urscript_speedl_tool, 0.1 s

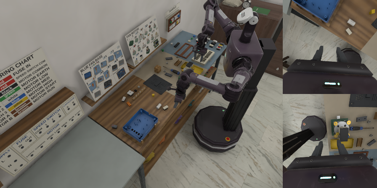R 419 1160 1377, -1 100 -3, -79 1 61, 47. L 180 1203 931, -20 98 -4, 21 8 97, 44. Base. Camera 1440, -5 76 65, 100 6 0

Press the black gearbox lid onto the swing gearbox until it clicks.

halt
